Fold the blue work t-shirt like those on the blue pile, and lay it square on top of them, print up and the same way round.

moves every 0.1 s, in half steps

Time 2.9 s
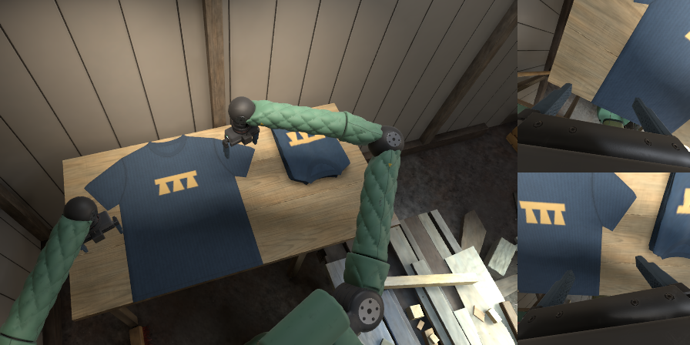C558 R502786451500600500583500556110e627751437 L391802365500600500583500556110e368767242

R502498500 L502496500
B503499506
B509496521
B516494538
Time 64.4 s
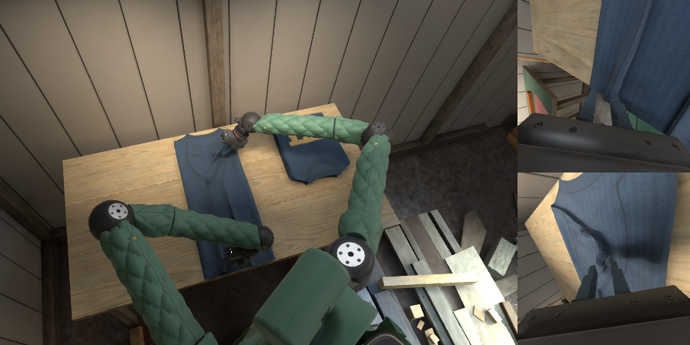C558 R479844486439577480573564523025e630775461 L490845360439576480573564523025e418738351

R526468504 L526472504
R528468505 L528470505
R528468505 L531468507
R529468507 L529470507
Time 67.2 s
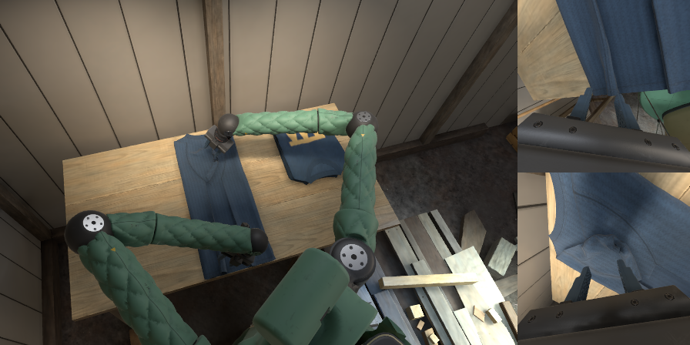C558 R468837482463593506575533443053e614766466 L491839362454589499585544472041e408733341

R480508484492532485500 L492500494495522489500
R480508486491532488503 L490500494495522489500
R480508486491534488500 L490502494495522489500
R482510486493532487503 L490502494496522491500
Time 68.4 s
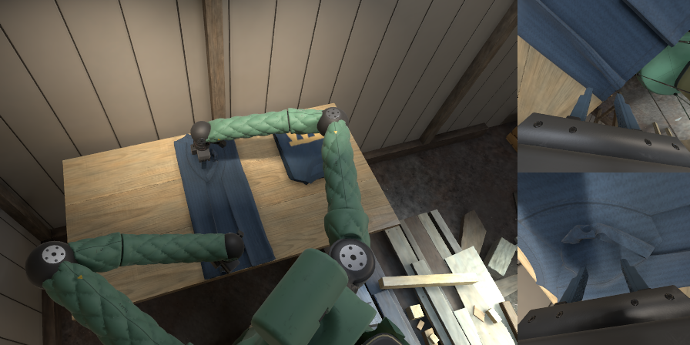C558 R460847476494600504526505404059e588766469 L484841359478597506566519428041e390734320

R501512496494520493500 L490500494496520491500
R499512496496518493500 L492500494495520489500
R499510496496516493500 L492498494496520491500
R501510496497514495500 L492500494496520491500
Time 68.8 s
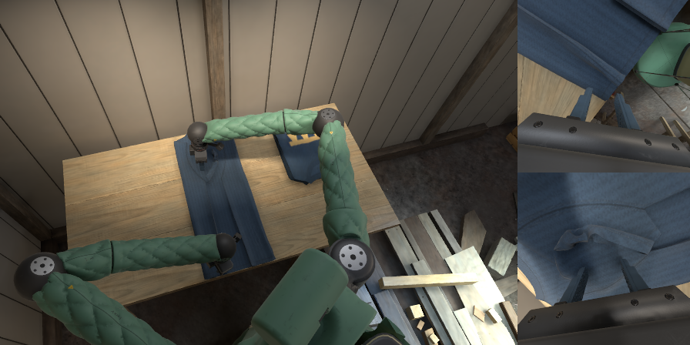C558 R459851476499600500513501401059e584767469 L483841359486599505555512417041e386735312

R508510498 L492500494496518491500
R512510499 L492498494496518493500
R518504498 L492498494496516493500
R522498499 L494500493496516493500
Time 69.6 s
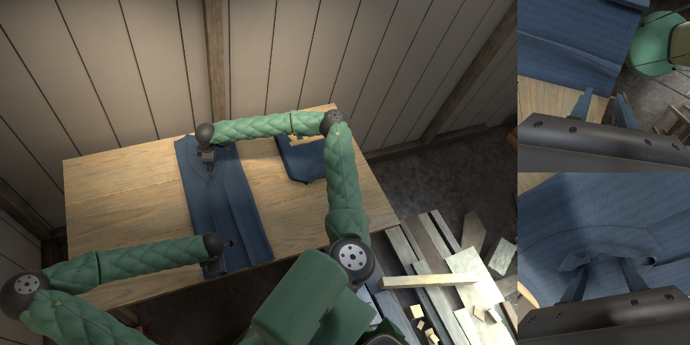C558 R468853477500600500511500401059e590768469 L479842357498600501535502406041e380737302

R523496501 L495500495497510495500
R522496499 L497498495499510496500e495502489
R523496501
R523496501
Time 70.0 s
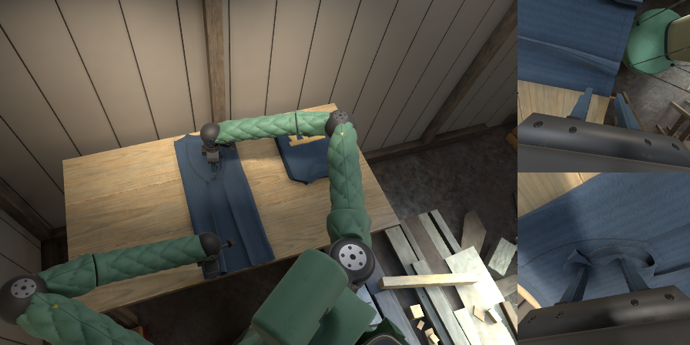C558 R472853477500600500511500401059e595768469 L479842357500600500530500405041e379737300

R522498499
R522498499
R523496501
R523496501
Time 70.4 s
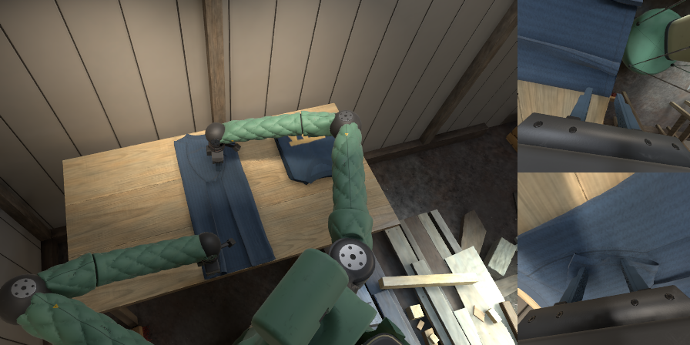C558 R478853478500600500511500401059e600768468 L479842357500600500530500405041e378737299

R523496501
R523496501
R523496501
R522498499
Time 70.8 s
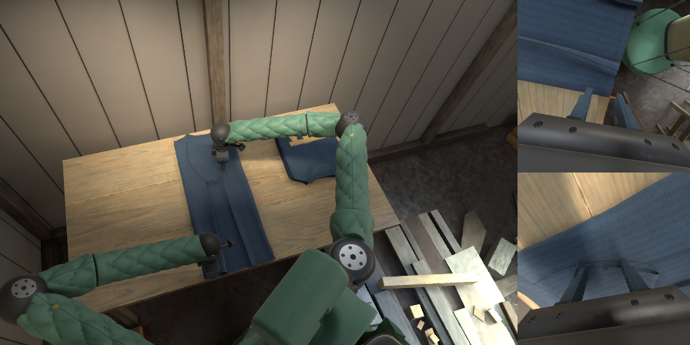C558 R483853478500600500511500401059e605768468 L479842357500600500530500405041e378737299

R523498501
R523496501
R522496499e504498499
R524496498
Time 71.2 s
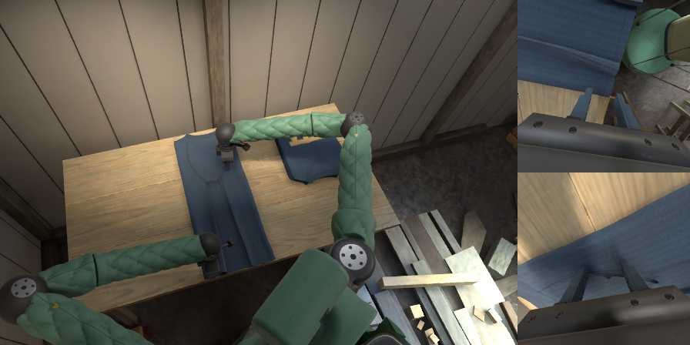C558 R487853479500600500511500401059e610768467 L479842357500600500530500405041e378737299

R525488500
R525480500
R521468495
R521460487
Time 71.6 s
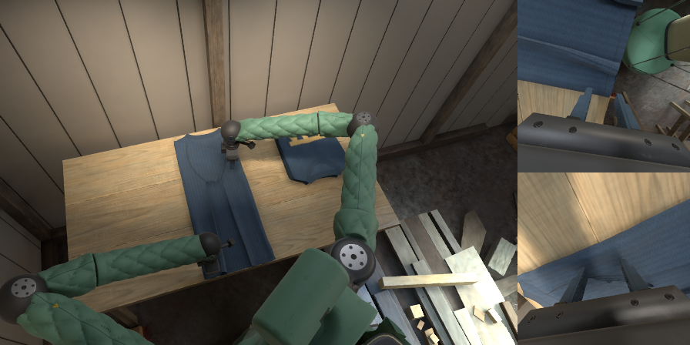C558 R493849479500600500511500401059e615766466 L479842357500600500530500405041e378737300

R520452481
R517448475
R514454474
R510460473
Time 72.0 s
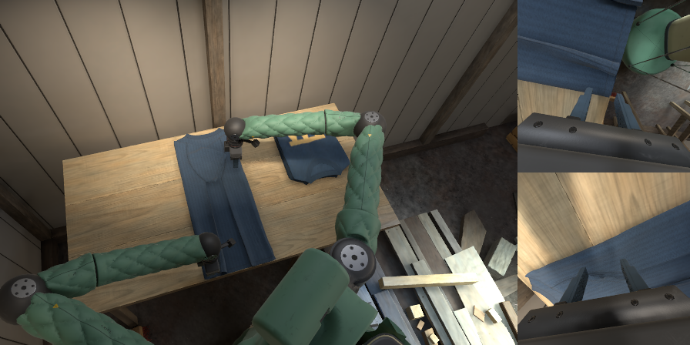C558 R496839474499600501511501401059e621763464 L479842357500600500530500405041e378737299

R506476482
hold
hold
hold
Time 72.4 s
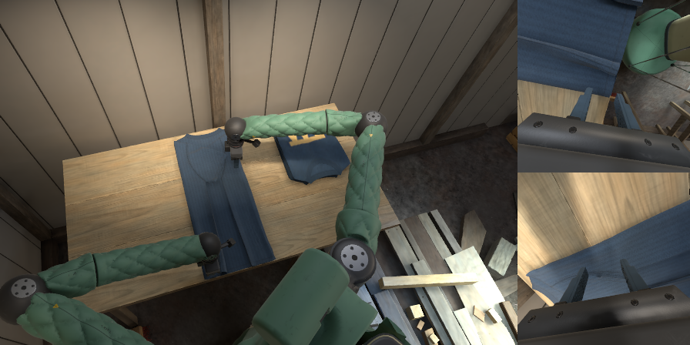C558 R497837473500600500511500401059e622763464 L479842357500600500530500405041e378737299

hold
R497496497 B500500499
R493496498 L499498496500498500500 B500501497
R487496497500498500500 L495498495 B499502495
R482496494 L492498494500498500500 B499502493
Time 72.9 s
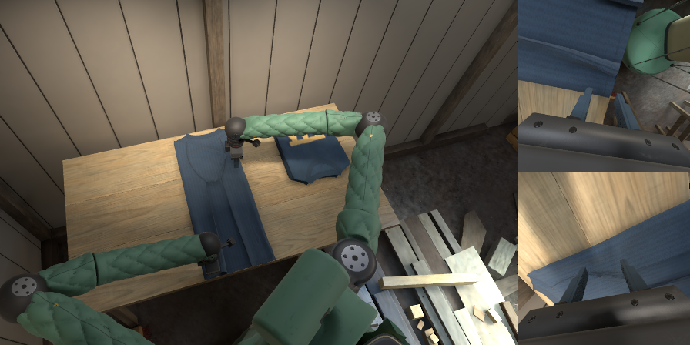C558 R497837473500600500511500401059e622763464 L479842357500600500530500405041e378737300

R478496493502496500500e466498510 L492498492500496500500 B499502492
R474496494502494500500e459498510 L492498492500496500500 B499503490
R468496495500494500500e457502510 L489498490500496500500 B498504488
R464496494500496500500e453502509 L487498491500494500500 B498504486
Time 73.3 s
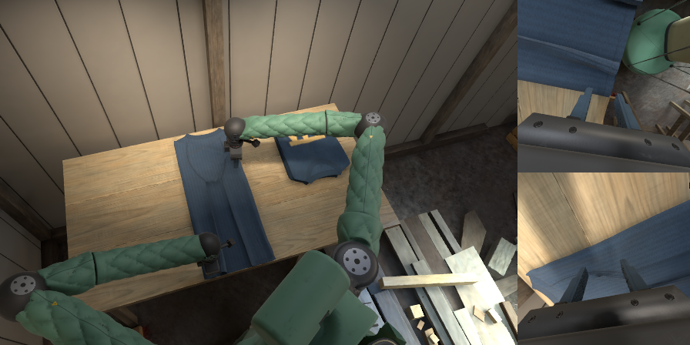C558 R496837473500600500512500401059e621762462 L479842356500600500530500405041e377737301

R461496493500494500500 L487498491500492500500 B498504484
R457496492500492500500 L485496489500492500500 B498505483
R455496492500492500500 L485496489500492500500 B498505482
R451496492500492500500 L483498488500492500500 B498505480
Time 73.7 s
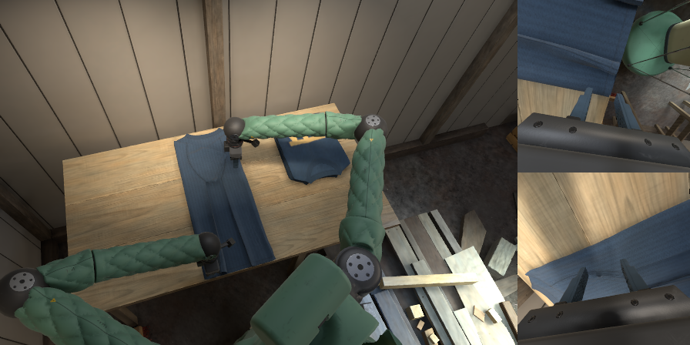C558 R496837473500600500512500401059e620762459 L479842356500600500531500405041e376738304

R449498492500492500500 L483498488500492500500 B498506479
R446498491500492502500 L482498486500492500500 B497507479
R444496489500492502500 L480498484502492500500 B497507478
R444494489502492500500e433502514 L480498484502492500500 B497506477
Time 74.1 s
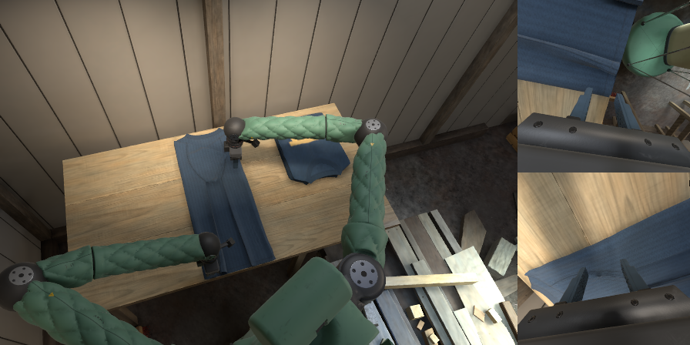C558 R496837472500600500511500401059e620763454 L478842356500600500531500405041e373738307

R442496491502490500500e433496512 L480498486500490500500 B497506477
R440498492500490500500 L481498488500490502500 B497507476
R440498492500490500500 L480498486500490502500 B497507476
R440496490500490500500 L480498484500490500500 B498507476
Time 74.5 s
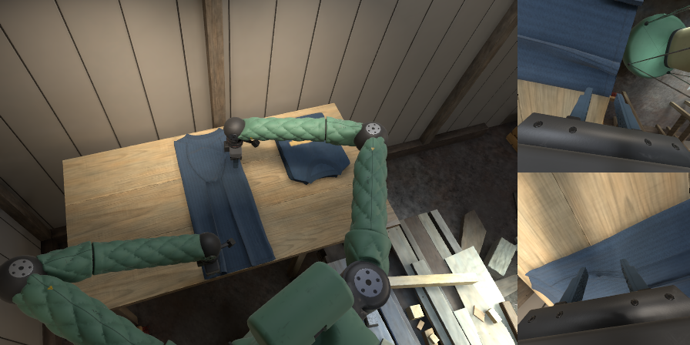C558 R496837473500600500511500401059e619762449 L479842357500600501531501405041e372738312

R442496490500492500500 L480498484500490500500 B498507477
R440496490500490500500 L480498486500492500500e485500473 B497507477
R442496491500490502500 L480498486500492500500e488500474 B497506477
R446494491502492501500 L482496486500490500500 B497506478
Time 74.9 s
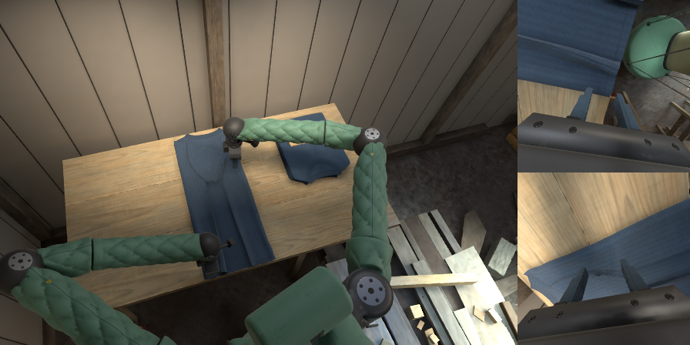C558 R496837473500600500512500401059e618763444 L478842357500600500531500405041e370738316

R449496492502492500500 L482498486500490500500 B497506479
R451496492500492500500 L483498488500492500500 B498506480
R451496493500492500500 L483498488500494500500 B498506480
R455498494500492500500e447502509 L485498489500494500500 B498505483
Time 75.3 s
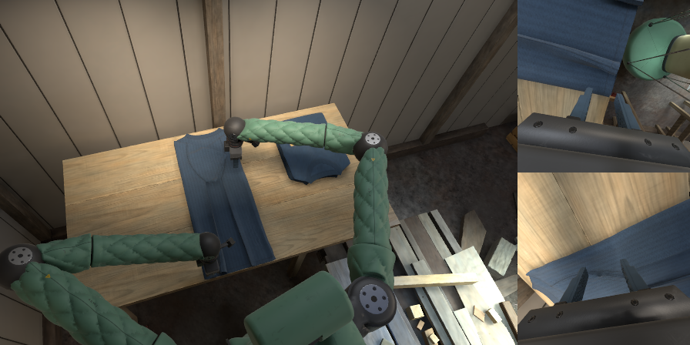C558 R496837473500600500511500401059e617763439 L478842356500600500531500405041e369739320

R459498492500494500500 L487498489500494500500 B498505484
R465494492500494500500 L489498490500494500500 B498504485
R469496493 L490498492500494500500 B498503486
R472496496500496502500 L492498494500496500500 B499503489
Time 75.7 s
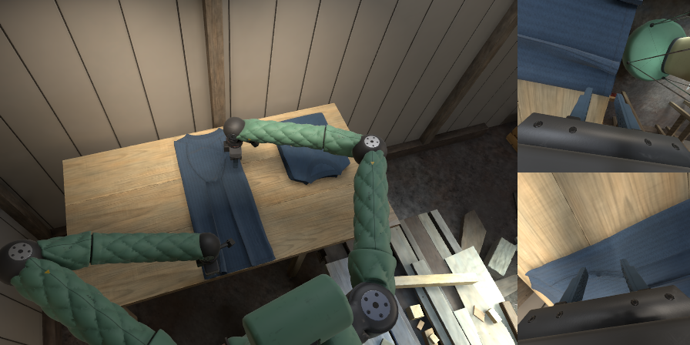C558 R496837472501600500511500401059e616762436 L479842356500600500531500405041e368739322

R479498497500496502500 L494498493500496500500 B499503491
R483498496 L495498495 B499502492
R486496495502498500500 L495498497500498500500 B499502494
R493496498 L497496497 B499501496
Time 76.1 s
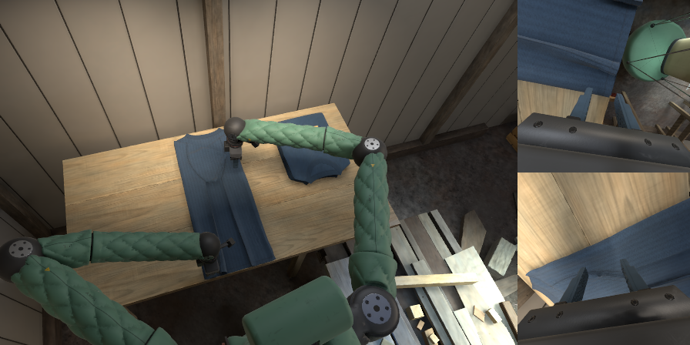C558 R496837473500600501511501401059e616763434 L478842356500600500531500405041e367739324

R497498497500498500500
hold
hold
hold
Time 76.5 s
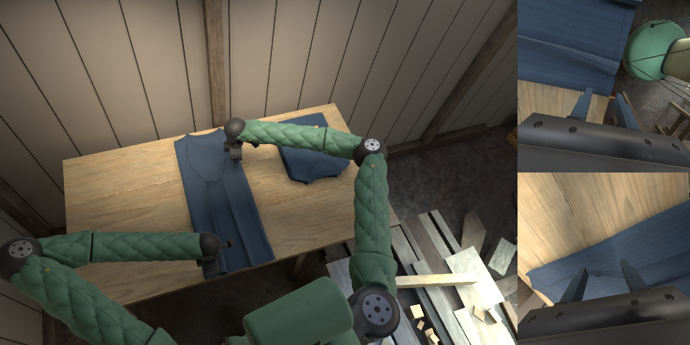C558 R496837472500600500511500401059e616763434 L479842356500600500530500405041e367739324

hold
R505498486500500500497 L501498498500500500497
R508498473500498500496
R512500464 L502500500
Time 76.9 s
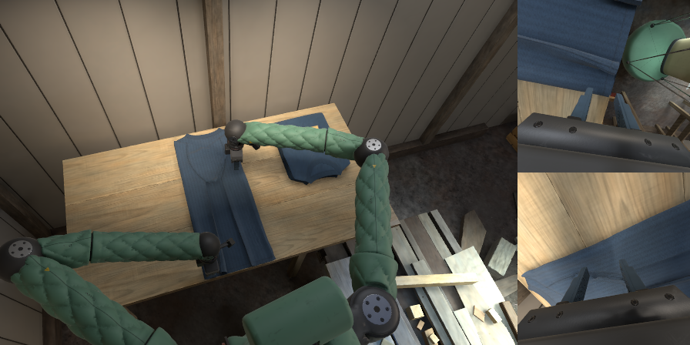C558 R497838469500600500512500401055e617763433 L479842356500600500530500405038e367739324

R513500460500498500500
R514502455 L502502500
R516502449500498500500
R517500444500496500500 L502502500
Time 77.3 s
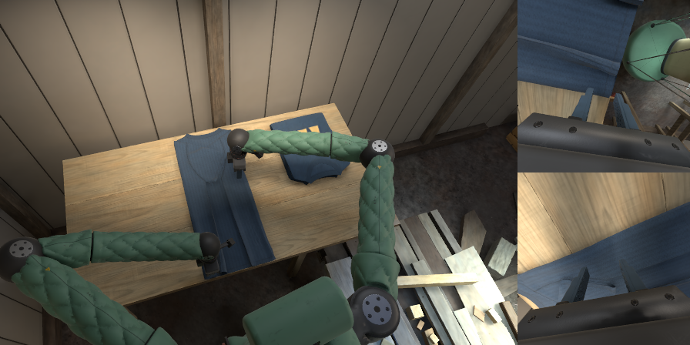C558 R500839459500600501514501401055e622763432 L479842357500600500530500405038e367740324

R518500438500496500496 L504502499
R520500431 L503502497
R524500428498498500500e517504496 L501502498
R523500424498496500500e519500495 L502502500
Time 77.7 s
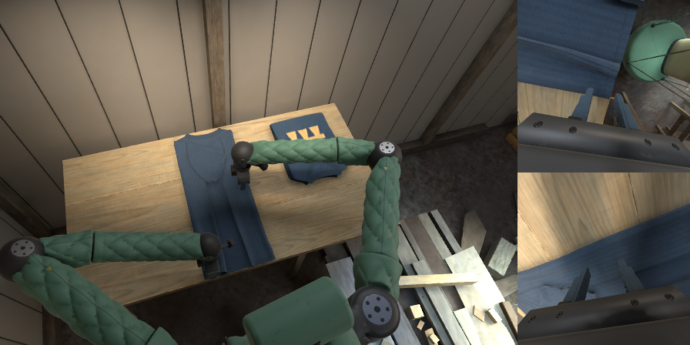C558 R504839446500600501516501401051e628763431 L479843357500600500530500405038e367741325

R524500422500496500500 L502502500
R525500418500496500500 L502502500
R525498416500496500497 L502504500
R527498415
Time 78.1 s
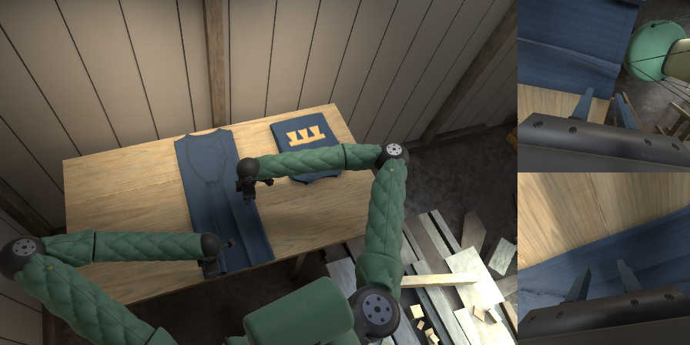C558 R510839427499600501519501402048e634763429 L479845357500600500530500405038e368741325

R526500413498496499500e514504497 L502502500
R526502413498496499500e510500498 L502502500
R525502416500496500500 L502504500
R524502420500496500500 L502504500
